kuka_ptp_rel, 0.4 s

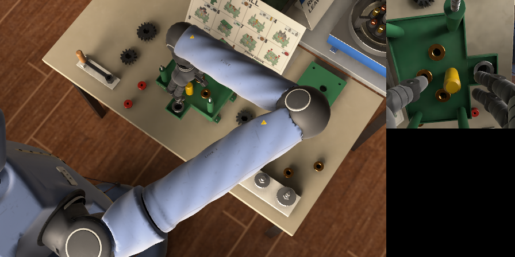R joints 103 27 -117 118 -66 1 8, 637 -69 916, 0 1 -100, -98 17 0, 74, tips 0 -49 177, 15 48 178, -15 47 178. Torso joints 737. Base. Camera 196 -504 2509, 19 20 -96, 59 -81 -5

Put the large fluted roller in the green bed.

PTP_REL {A1 5.52, A2 4.07, A3 1.51, A4 4.38, A5 -2.26, A6 4.51, A7 0.37}
GRIP(75.1)
